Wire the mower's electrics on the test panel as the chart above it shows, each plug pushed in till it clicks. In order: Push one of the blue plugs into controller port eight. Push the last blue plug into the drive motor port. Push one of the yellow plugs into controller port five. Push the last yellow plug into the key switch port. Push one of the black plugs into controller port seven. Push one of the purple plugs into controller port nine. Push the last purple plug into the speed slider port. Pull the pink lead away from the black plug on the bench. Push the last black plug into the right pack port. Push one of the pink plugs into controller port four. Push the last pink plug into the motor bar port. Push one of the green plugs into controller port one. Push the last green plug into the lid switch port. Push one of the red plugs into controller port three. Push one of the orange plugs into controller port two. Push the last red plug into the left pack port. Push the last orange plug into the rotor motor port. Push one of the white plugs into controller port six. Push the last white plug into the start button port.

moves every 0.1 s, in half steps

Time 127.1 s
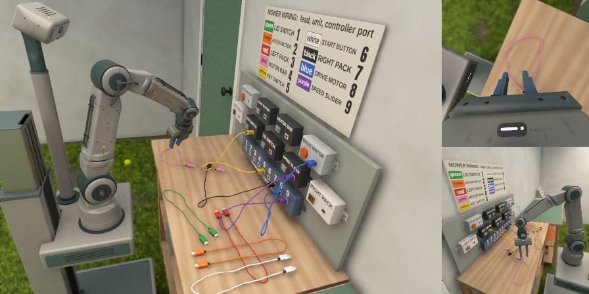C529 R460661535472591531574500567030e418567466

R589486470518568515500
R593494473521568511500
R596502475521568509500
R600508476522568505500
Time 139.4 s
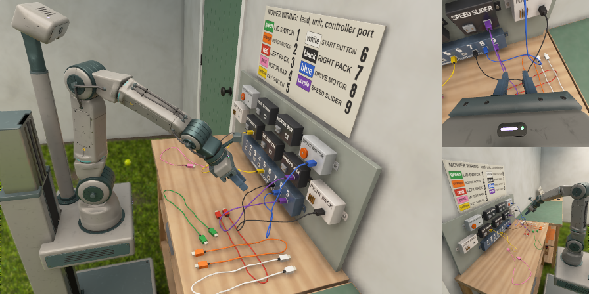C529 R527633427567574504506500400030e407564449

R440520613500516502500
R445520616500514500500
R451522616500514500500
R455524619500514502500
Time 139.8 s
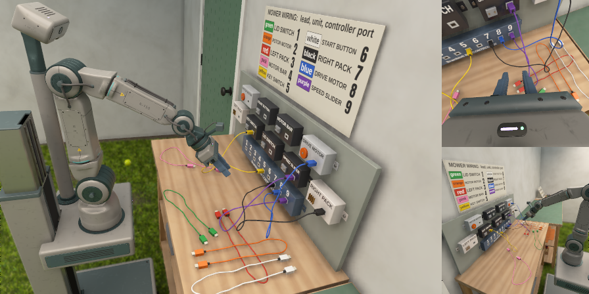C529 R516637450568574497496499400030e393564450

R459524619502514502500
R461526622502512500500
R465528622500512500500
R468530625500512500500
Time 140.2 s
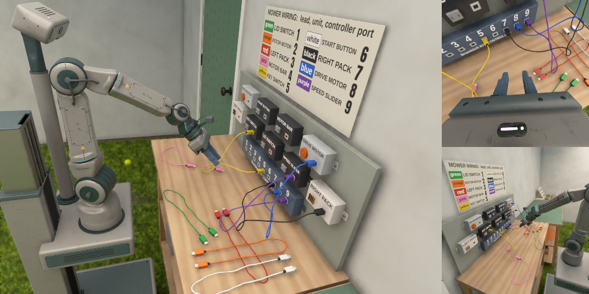C529 R507643478567574490486499401030e391564456

R472532625502512500500
R474534624502510500500
R478536624502510502500
R483540621500510502500
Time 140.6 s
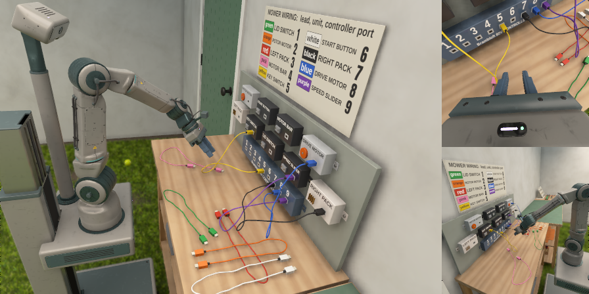C529 R502649500566574486479499402030e405564458

R489546618500510500500
R498548603500508498500
R505546577502506500500
R510536546
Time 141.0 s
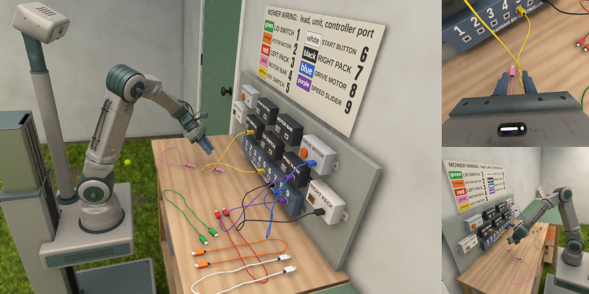C529 R501660523564574481473500404030e430570465

R507518519500500500500
hold
hold
hold
hold
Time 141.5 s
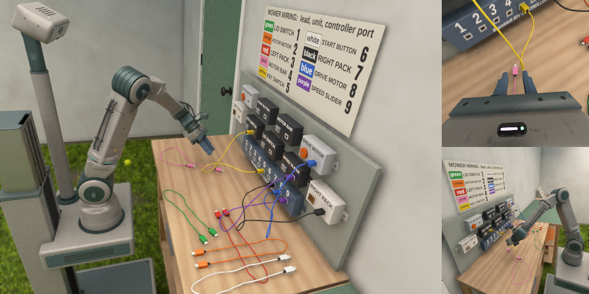C529 R502661524565574481473499404030e434571466

R500500500
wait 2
R511516506500502500497
R525534512500506500497
R535554511502510500500
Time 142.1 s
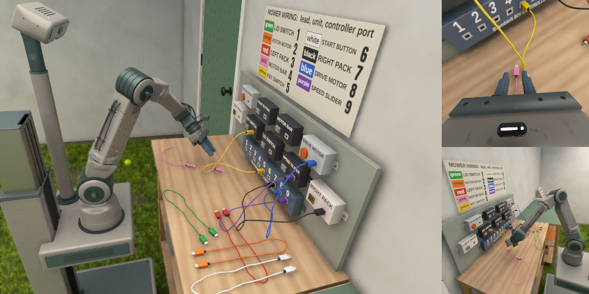C529 R504664525564574480471499404027e438573468

R534558503502512500500
R528562486500512500500
R521560477500508500500
R511552479
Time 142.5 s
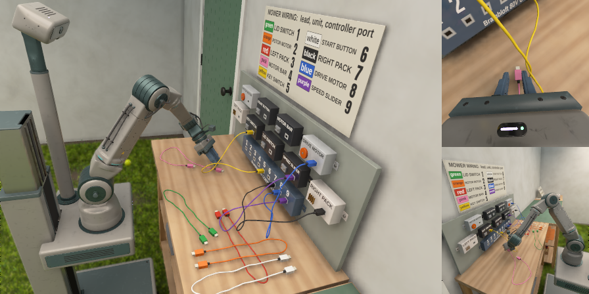C529 R511677523562574476464500407027e448580473

R504540488
R500524498
R500508500
hold
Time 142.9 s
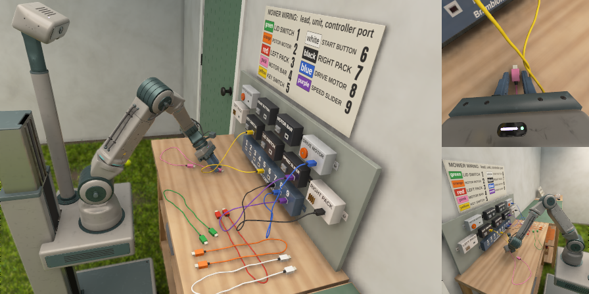C529 R511682522562574476464500407027e450581474

hold
hold
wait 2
R500500500500502500473
hold
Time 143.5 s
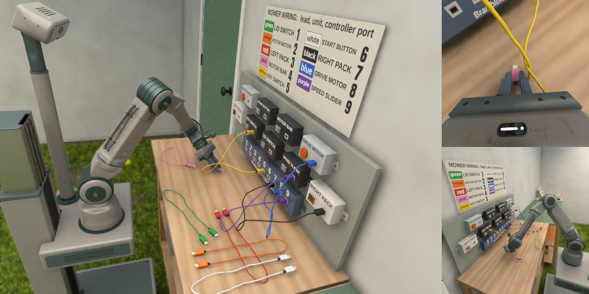C529 R511682522562574475463500407017e450581474

R500500500500500500500
hold
R496488499
R492470501
R476446501e465474479
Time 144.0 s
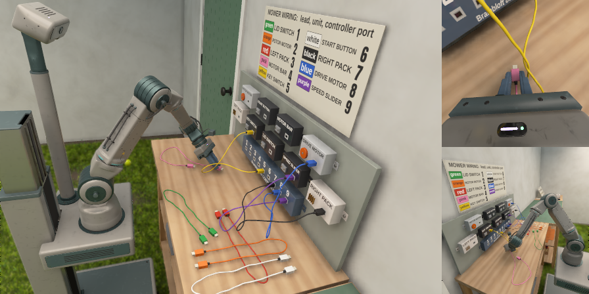C529 R510678522562574476464500407017e448580473

R454428496500498500500e441460472
R442418482500488500500e407446457
R446414464500472500500e369438441
R478426444500458500500e351444437
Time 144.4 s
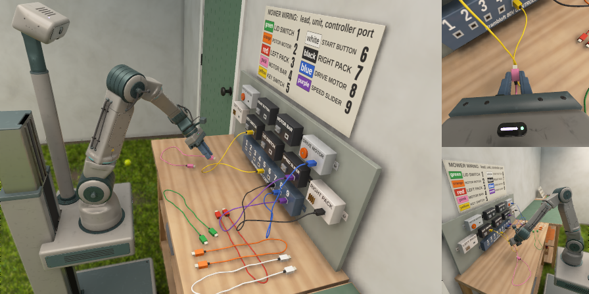C529 R499662517565574484476500403017e430570465

R520442432500448502500
R561466438500446502500
R592486452502450500500
R605506470500458498500
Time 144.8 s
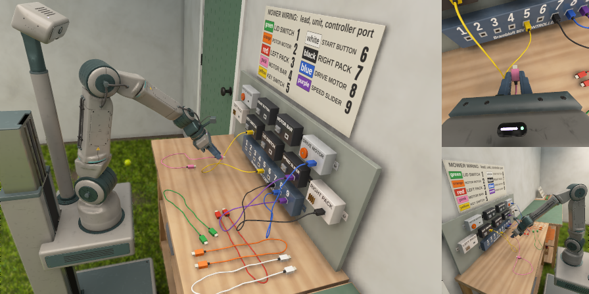C529 R513656506566575508512500401017e413565457

R611520485500466498500
R609530501500474500500
R608536511500486500500
R595536517500494500500
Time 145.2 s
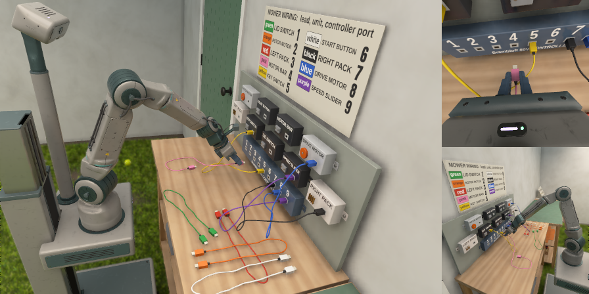C529 R535662506564575518527500404017e434570452

R574532519
R547522513
hold
R503502505
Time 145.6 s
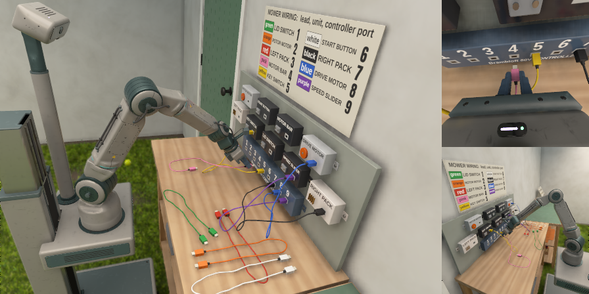C529 R543666508564575518527500404017e445575453

hold
hold
hold
hold
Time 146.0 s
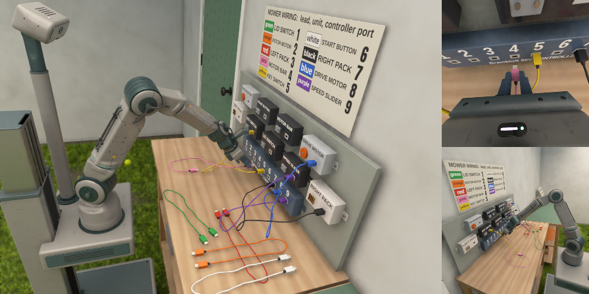C529 R543665508564575518527500404017e445575453

hold
hold
hold
hold
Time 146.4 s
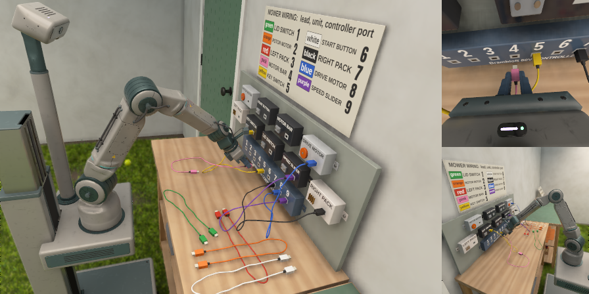C529 R543666508564575518527500404017e445575453

hold
R504496499
R508492499
R510490501
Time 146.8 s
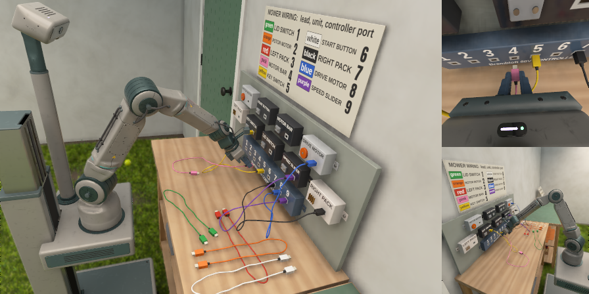C529 R544665508564575518527500404017e446576453

R510494503
R510498501
R512502502
R512502502
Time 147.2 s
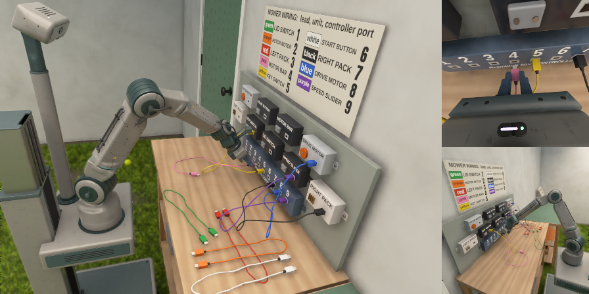C529 R546664509564575518527500404017e447577452

R512502504
R512502504
R512504504
R512502504
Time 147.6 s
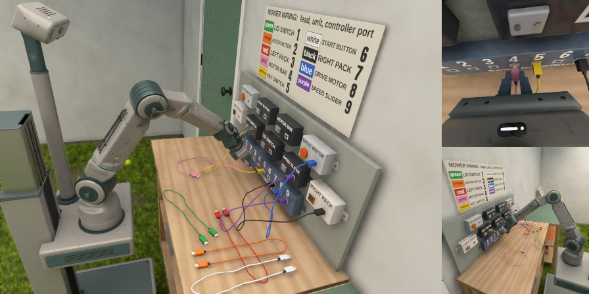C529 R548665509564575518527500404017e449578452

R512500504
R512500504
R516500504
R516500504e513508494
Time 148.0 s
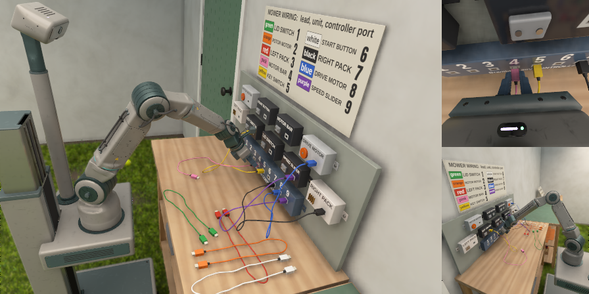C529 R550665510563575518527500404017e451579452

R520500505
R523500505
R522500505
R520500505
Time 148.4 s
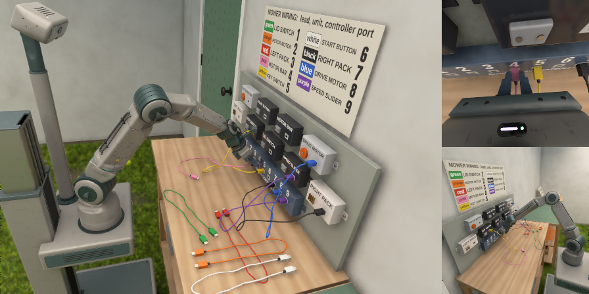C529 R551665510563576518527500404017e453580451

hold
R514500504
R510500501
R506500501
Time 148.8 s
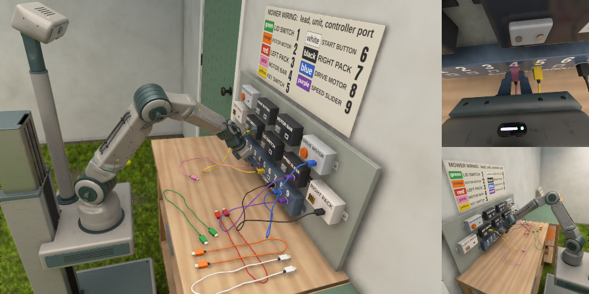C529 R551665510563575518527500404017e453580451

hold
R506500501501500496500
hold
hold
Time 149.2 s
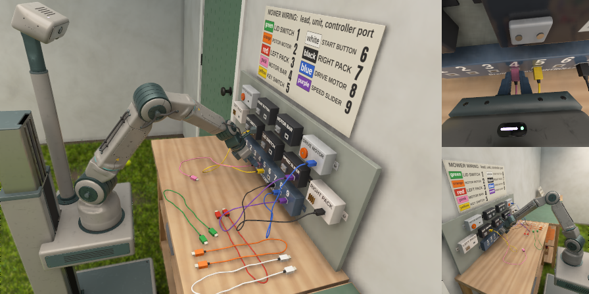C529 R551665510564575518527500404017e452580452

hold
hold
hold
hold
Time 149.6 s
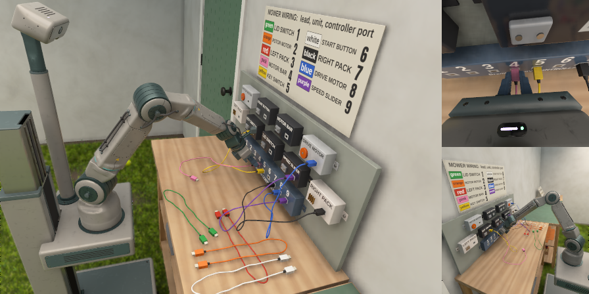C529 R551665510564575518527500404017e452580452

R502500500500500500500
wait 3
R500500500
hold
hold
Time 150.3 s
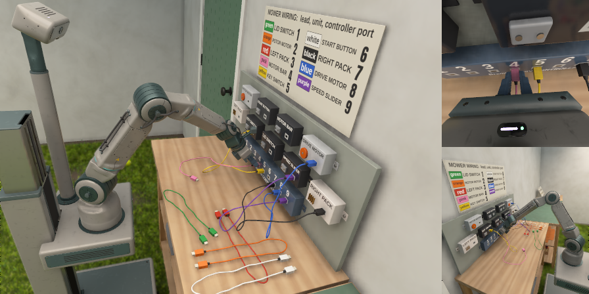C529 R551665510564575518527500404017e452579452

hold
hold
R500500500500500500513
hold
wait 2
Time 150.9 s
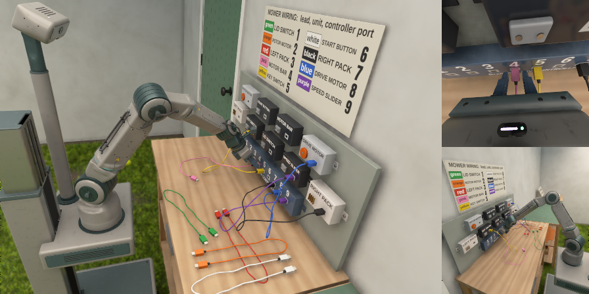C529 R551665510564575518527500404030e452579452

R490490497
R471476492500502498500
R442460484500514498500
R410456477500536500500
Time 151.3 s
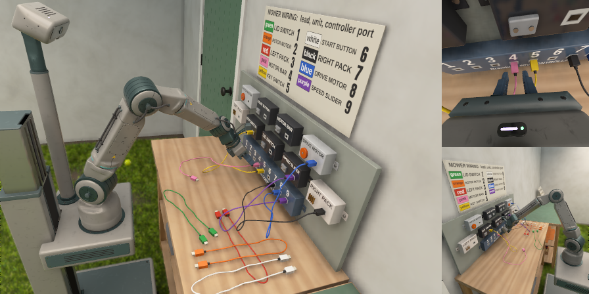C529 R545661508565574516524500403030e445575452

R386460476500554500500
R372470478500566500500
R367482483500570500500
R364492491498568500500
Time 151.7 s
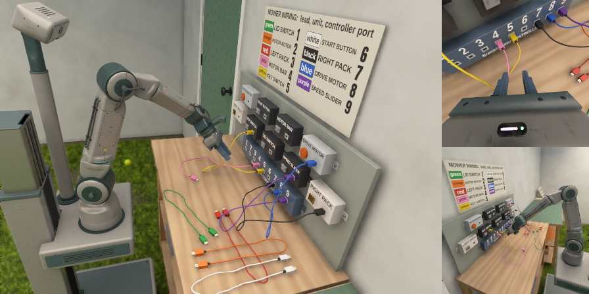C529 R517654504566574485476501403030e425567460

R363502497498564502500
R363508501498558502500
R368520506500544502500
R373534510500528500500e490500511
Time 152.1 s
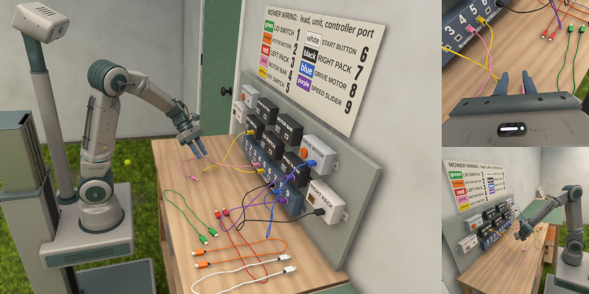C529 R489657505556574463444501417030e417566463

R397546512500516500500e504502513
R434552509
R469544506
R490522501
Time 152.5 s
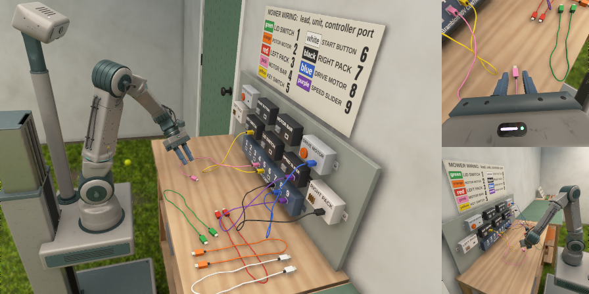C529 R478666506555574461441501420030e419567466

R496506499500500502500
hold
hold
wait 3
R515516492
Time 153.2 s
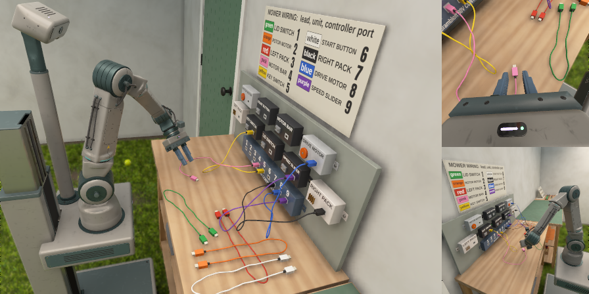C529 R477666506554574461441501420030e420567466

R531534484500502500500
R535558481
R527570484500502502500
R514564490
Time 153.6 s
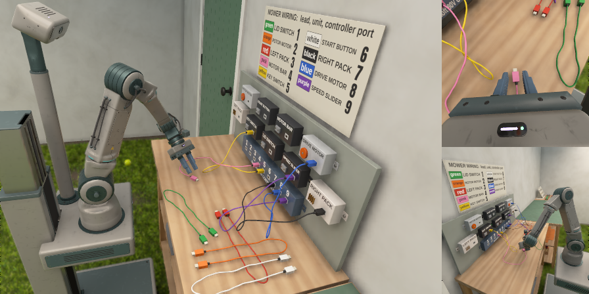C529 R483674503553574460440500420030e429570469

R505548497
R500524500
hold
R500500500
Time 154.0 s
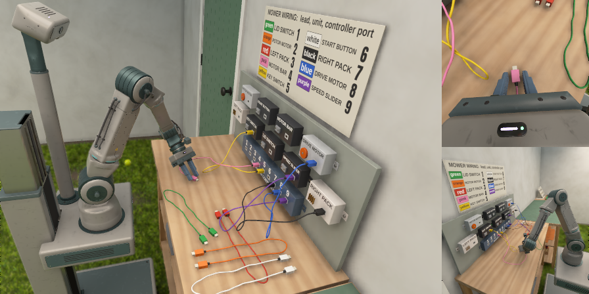C529 R484683503553575459439500420030e435572472

hold
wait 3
R500500500500500500470
hold
hold
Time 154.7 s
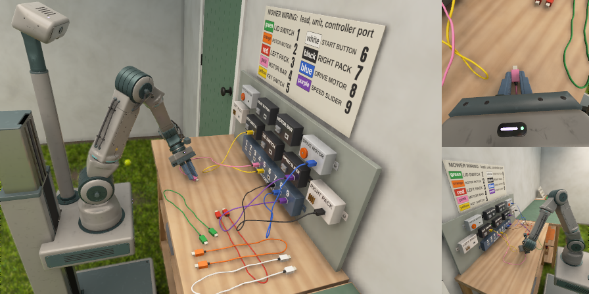C529 R484682503553575459439500420017e434572472

hold
R500488498
R503466496
R503432494
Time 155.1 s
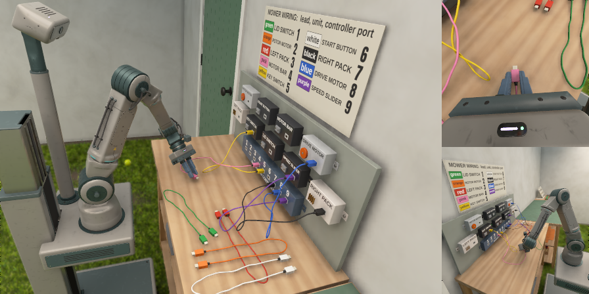C529 R484680502553575460439500420017e432571470

R503402490
R502382486
R503372480
R503372476502498502500
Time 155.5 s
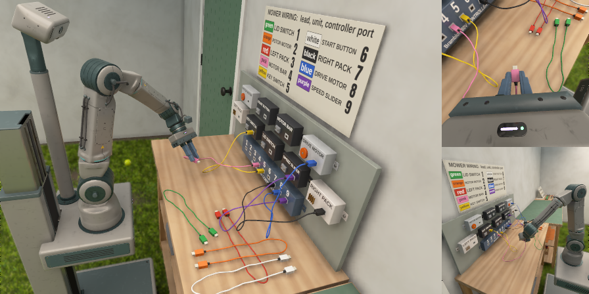C529 R485654499553575460440500420017e413565462

R506374473507490511500
R511378465511482520500
R516382460516476527500
R523390453516468529500
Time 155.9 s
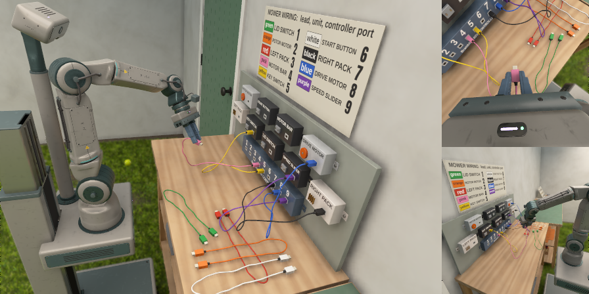C529 R487629492545585474451500413017e392564455

R532396446516462531500
R545404438512458528500
R560414432507452521500
R577430430501450506500
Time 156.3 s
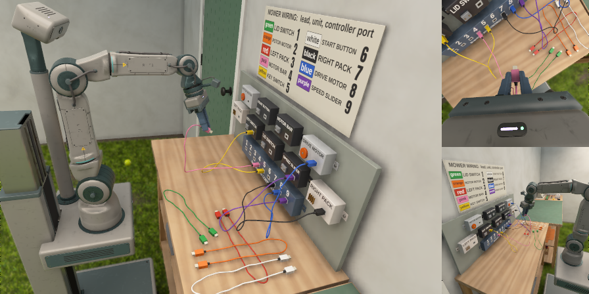C529 R497610479535593494480501402017e393564453

R595444431498448488500
R610462437498450471500
R623476447500452458500
R633492462502458456500
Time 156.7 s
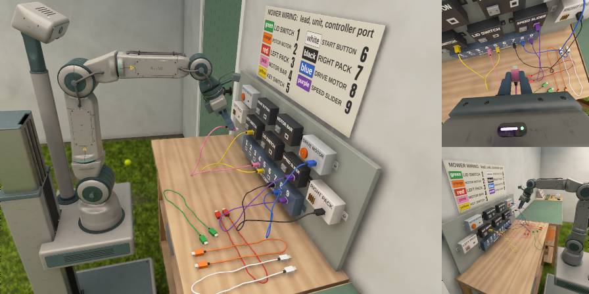C529 R519602467553584508515500401017e400564452

R635506477506468460500
R634522493506480473500
R626530506502490484500
R609532515
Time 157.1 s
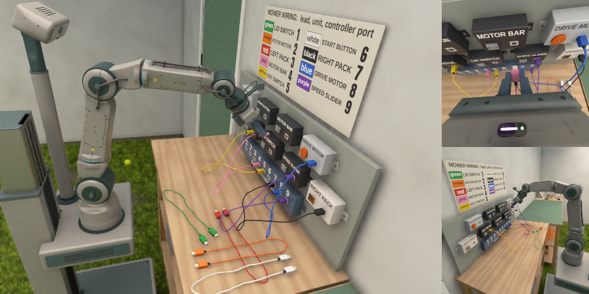C529 R546606465564575518527500404017e417565453

R582526520
R550516517
R523508511
R505504505
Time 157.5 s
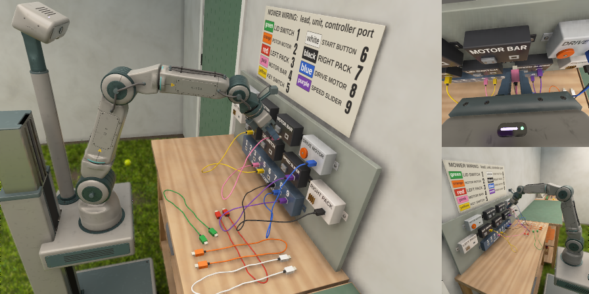C529 R555609468565574518527499404017e429568454

hold
hold
hold
hold
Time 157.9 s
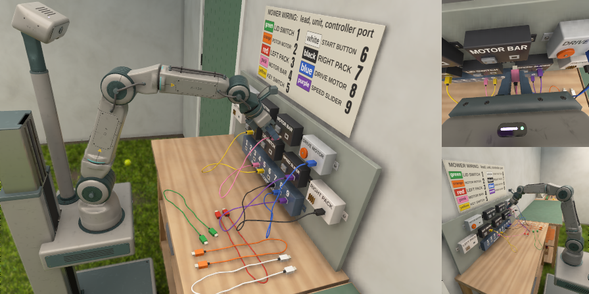C529 R555609468565574518527499404017e429568454

hold
hold
hold
hold
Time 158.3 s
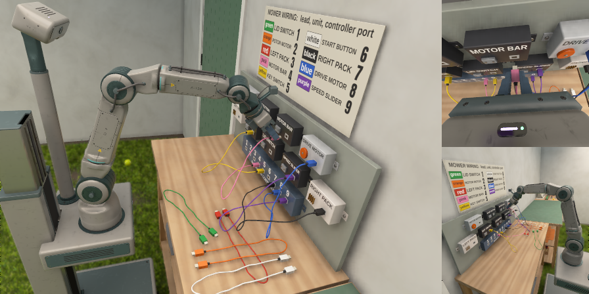C529 R555609468565574518527500404017e429568454

hold
hold
R504496501
R508494501
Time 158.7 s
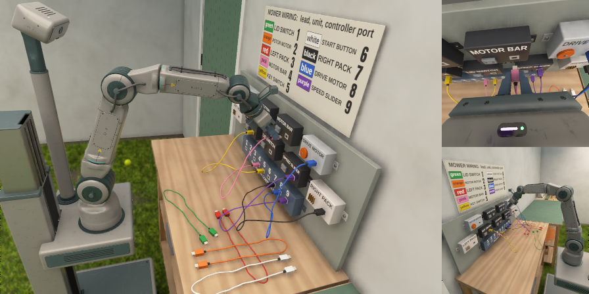C529 R555609468565574518527500404017e429568454

R510494503
R512496504
R512500504
R512502502
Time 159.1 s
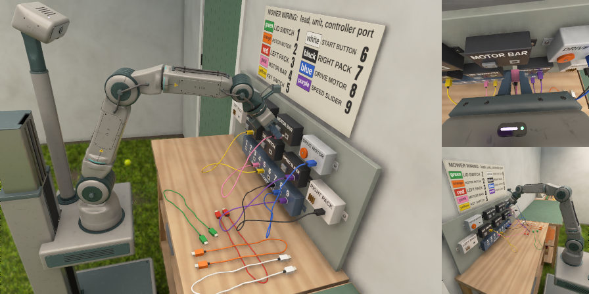C529 R558608469565574518527500404017e432569455

R512504502
R512502504
R512504504
R510502503
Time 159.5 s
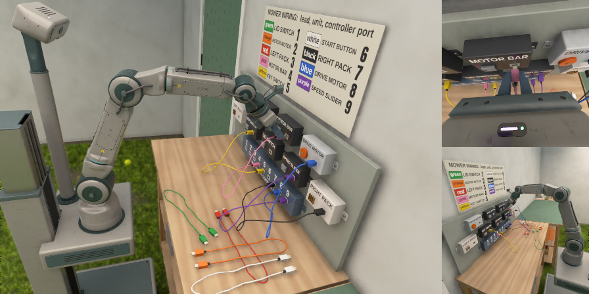C529 R560609469565574518527500404017e434570455

R512502504
R512500504
R514502504
R516502504
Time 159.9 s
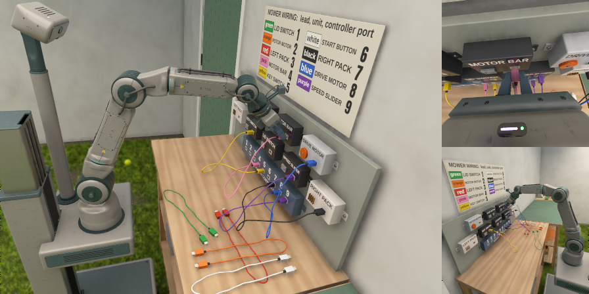C529 R561609470564575518527499404017e436571455

R518502504
R520502505
R523502505
R520502505
